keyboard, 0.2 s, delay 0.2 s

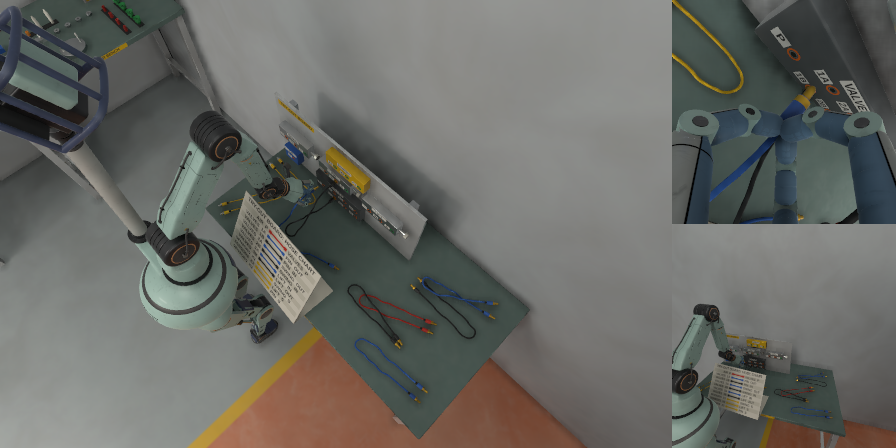R -135 1384 789, 53 78 33, 79 -32 -52, 1, tips 0 -10 134, 4 3 131, -8 7 134. Base. Camera 2278, -2 90 43, 100 2 0

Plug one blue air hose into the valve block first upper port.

> d14 f12 s4 k9 q1 l8 x1
